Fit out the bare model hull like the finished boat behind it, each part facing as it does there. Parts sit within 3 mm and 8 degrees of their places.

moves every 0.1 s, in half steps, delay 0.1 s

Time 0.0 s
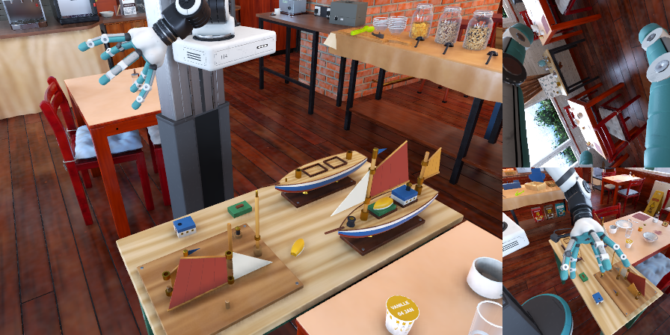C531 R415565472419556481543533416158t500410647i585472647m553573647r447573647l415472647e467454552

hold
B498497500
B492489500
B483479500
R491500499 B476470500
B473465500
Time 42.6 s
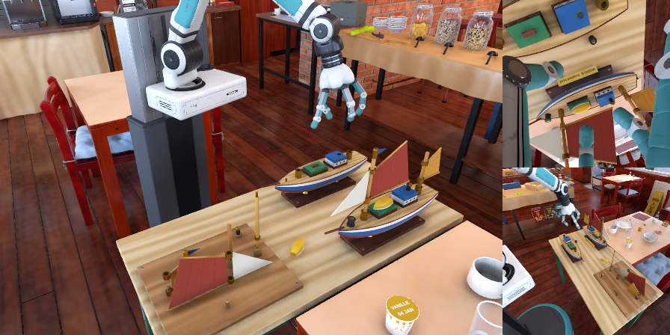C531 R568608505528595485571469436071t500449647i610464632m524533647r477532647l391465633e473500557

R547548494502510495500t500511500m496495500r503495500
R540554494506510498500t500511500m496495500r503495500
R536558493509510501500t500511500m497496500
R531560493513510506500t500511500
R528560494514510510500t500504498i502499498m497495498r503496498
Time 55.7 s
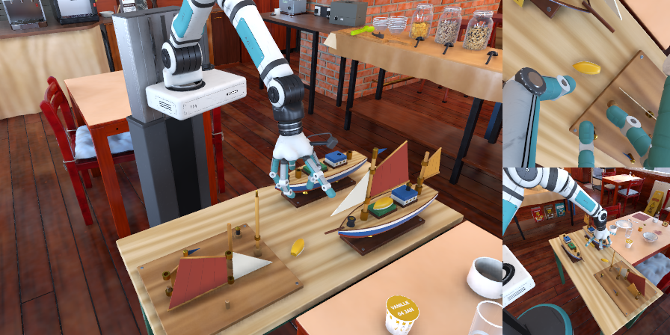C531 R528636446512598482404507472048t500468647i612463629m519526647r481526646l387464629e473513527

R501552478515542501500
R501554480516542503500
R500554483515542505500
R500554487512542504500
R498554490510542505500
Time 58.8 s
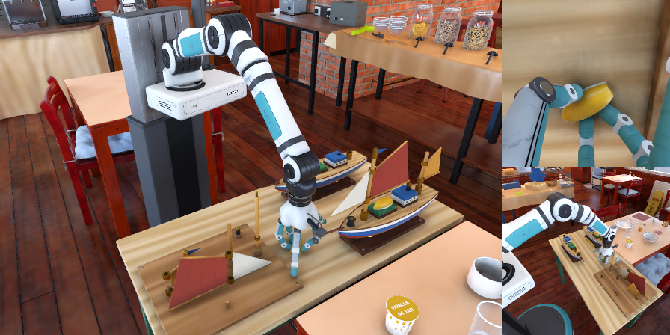C531 R529677440500600500413500548027t500480647i609464632m513519647r487518646l389464631e485549506

Ri494502505l506502505
R498494501i494502505l506502505
R498480501498496501500i494502504l506502504
R499462503497490499500i494502504l506502504
R501444504497478497500i494502504l507502504
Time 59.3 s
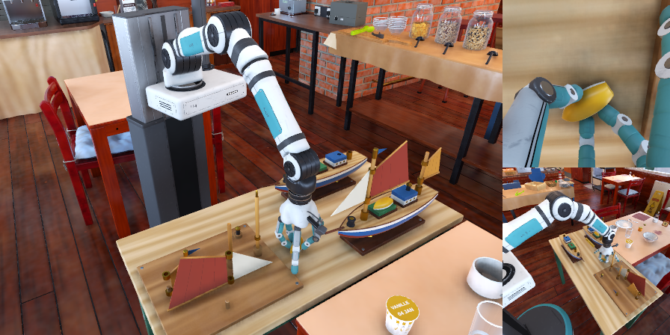C531 R529675440500600499411500547027t500480646i600467639m512518646r488518646l399467638e485548506

R500436506494466496500i493502504m496492496l507502504
R500432511490460497500i493502504l507502504
R502430516488458496500r504493496l507502504
R504430522488456496500i496502502
R505432526485456495500
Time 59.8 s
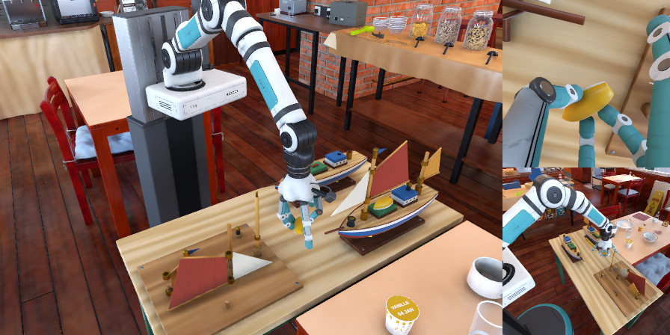C531 R530657442505600492401506514026t500480646i592470644m512518646r488518646l408470644e482533513

R507432530485456495500
R508432533484454497500
R510434539485454499500
R512436545485454499500
R514438550485452499500i499500500m497492496r503493497
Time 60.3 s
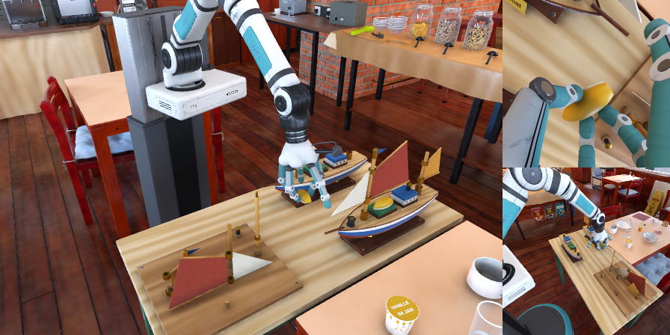C531 R532639451514597482405508471026t500480646i590471645m512518646r488518646l410471645e476517525

R513442553485452501500
R515446558489452504500
R517448564490450508500
R521452569493448509500
R522458573495448510500
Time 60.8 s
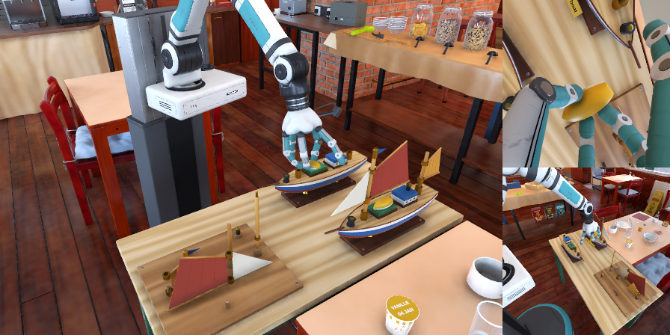C531 R538624467520595477428498430026t500480646i589471645m513518646r488518646l410471645e470505540

R524468578498446511500
R525476585498444513500
R525490587502444516500
R526506588504442518500
R527526580507442519500
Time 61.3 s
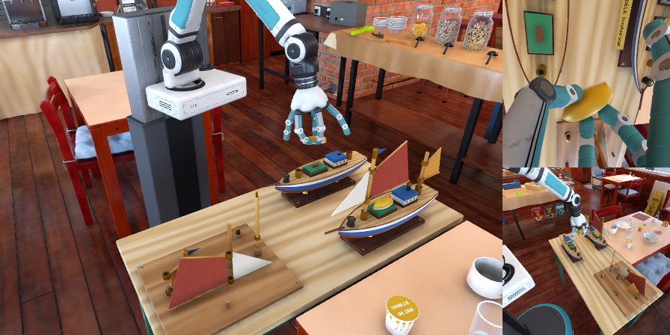C531 R545619489517598486474491404026t500480646i589471645m513518646r488518646l410471645e469500551

R522542571507444519500
R516556556506448517500
R511564543505450515500r502492497
R508568529507452512500
R504566518506456511500
